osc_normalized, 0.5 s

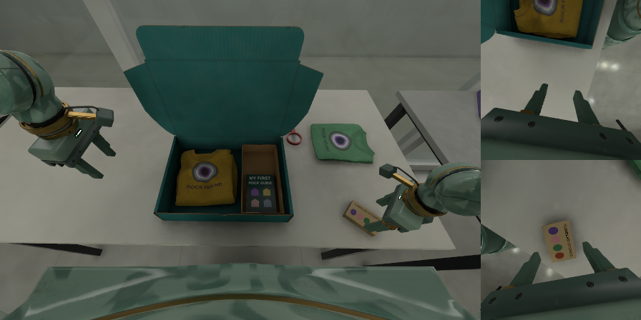R 279 -372 62, 7 7 -99, 75 -66 0, 82. L 358 319 203, 0 0 -100, -100 9 0, 50. Base. Head 0 57. Camera 134 0 565, 54 0 -84, 0 -100 0

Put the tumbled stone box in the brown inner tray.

[0.004, 0.011, -0.198, 0.000, 0.000, 0.000, -0.49, 0.000, 0.000, 0.000, 0.000, 0.000, 0.000, 0.08, 0.000, 0.000, 0.000, 0.000, 0.000]
